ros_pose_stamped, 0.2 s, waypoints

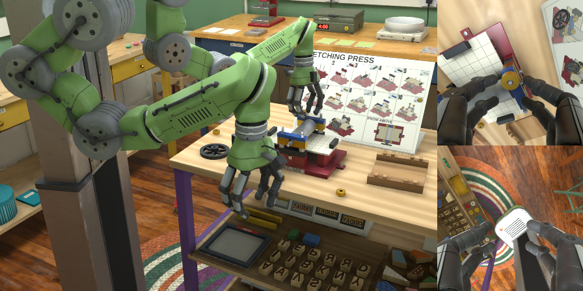R 342 -192 196, 0 0 -100, -65 -76 0, 48, tips 18 -32 146, 18 32 147, -18 32 146, -18 -32 147. L 407 463 136, 8 -8 -99, 69 72 0, 35, tips 18 25 147, 18 -26 147, -18 -25 146, -18 25 147. Base. Camera 479 -991 715, -22 87 -43, 97 22 -4
right_pose: {position: {x: 0.3420, y: -0.1923, z: 0.1962}, orientation: {x: 0.938, y: -0.348, z: 0.001, w: 0.001}}
right_gripper: {position: 0.0476}
right_thumb: {thumb_x: 0.0183, thumb_y: -0.0317, thumb_z: 0.1464}
right_index: {index_x: 0.0184, index_y: 0.0319, index_z: 0.1466}
right_middle: {middle_x: -0.0184, middle_y: 0.0319, middle_z: 0.1465}
right_ring: {ring_x: -0.0184, ring_y: -0.0320, ring_z: 0.1467}
left_pose: {position: {x: 0.4074, y: 0.4632, z: 0.1357}, orientation: {x: 0.373, y: 0.926, z: -0.024, w: 0.054}}
left_gripper: {position: 0.0351}
left_thumb: {thumb_x: 0.0184, thumb_y: 0.0253, thumb_z: 0.1466}
left_index: {index_x: 0.0184, index_y: -0.0258, index_z: 0.1468}
left_middle: {middle_x: -0.0184, middle_y: -0.0248, middle_z: 0.1461}
left_ring: {ring_x: -0.0184, ring_y: 0.0251, ring_z: 0.1467}
base: {forward: 0.0000, left: 0.0000, turn_left: 0.000}

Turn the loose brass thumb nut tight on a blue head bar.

right_pose: {position: {x: 0.3420, y: -0.1922, z: 0.1962}, orientation: {x: 0.938, y: -0.348, z: 0.001, w: 0.001}}
right_gripper: {position: 0.0481}
right_thumb: {thumb_x: 0.0183, thumb_y: -0.0322, thumb_z: 0.1463}
right_index: {index_x: 0.0184, index_y: 0.0320, index_z: 0.1465}
right_middle: {middle_x: -0.0184, middle_y: 0.0319, middle_z: 0.1464}
right_ring: {ring_x: -0.0184, ring_y: -0.0319, ring_z: 0.1466}
left_pose: {position: {x: 0.4114, y: 0.4709, z: 0.1351}, orientation: {x: 0.134, y: 0.989, z: -0.009, w: 0.059}}
left_gripper: {position: 0.0349}
left_thumb: {thumb_x: 0.0184, thumb_y: 0.0252, thumb_z: 0.1467}
left_index: {index_x: 0.0184, index_y: -0.0261, index_z: 0.1467}
left_middle: {middle_x: -0.0184, middle_y: -0.0246, middle_z: 0.1460}
left_ring: {ring_x: -0.0184, ring_y: 0.0250, ring_z: 0.1468}
base: {forward: -0.0002, left: 0.0000, turn_left: 0.000}
